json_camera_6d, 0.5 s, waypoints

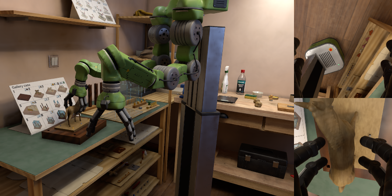R -420 64 1380, -29 91 30, 91 36 -20, 52, tips 19 -34 146, 18 34 146, -18 34 147, -18 -35 147. L -123 121 820, -4 97 23, -99 -7 14, 126, tips 18 74 147, 18 -74 147, -18 -74 147, -18 74 147. Base. Camera 1356, 4 -97 -23
{"right": {"position": [-0.420, 0.064, 1.380], "rotation": [0.286, -0.211, 0.935, 0.912, 0.358, -0.199], "gripper": 0.052, "thumb": [0.019, -0.034, 0.146], "index": [0.018, 0.034, 0.146], "middle": [-0.018, 0.034, 0.147], "ring": [-0.018, -0.035, 0.147]}, "left": {"position": [-0.123, 0.121, 0.820], "rotation": [-0.153, 0.224, -0.962, -0.988, -0.071, 0.141], "gripper": 0.126, "thumb": [0.018, 0.074, 0.147], "index": [0.018, -0.074, 0.147], "middle": [-0.018, -0.074, 0.147], "ring": [-0.018, 0.074, 0.147]}, "base": [0.000, 0.000, 0.000]}

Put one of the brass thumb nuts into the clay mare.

{"right": {"position": [-0.403, 0.010, 1.365], "rotation": [0.311, -0.207, 0.928, 0.907, 0.357, -0.224], "gripper": 0.040, "thumb": [0.019, -0.026, 0.146], "index": [0.018, 0.026, 0.146], "middle": [-0.018, 0.026, 0.147], "ring": [-0.018, -0.026, 0.147]}, "left": {"position": [-0.123, 0.121, 0.820], "rotation": [-0.153, 0.223, -0.963, -0.987, -0.072, 0.140], "gripper": 0.126, "thumb": [0.018, 0.074, 0.147], "index": [0.018, -0.074, 0.147], "middle": [-0.018, -0.074, 0.147], "ring": [-0.018, 0.074, 0.147]}, "base": [0.000, 0.000, 0.000]}
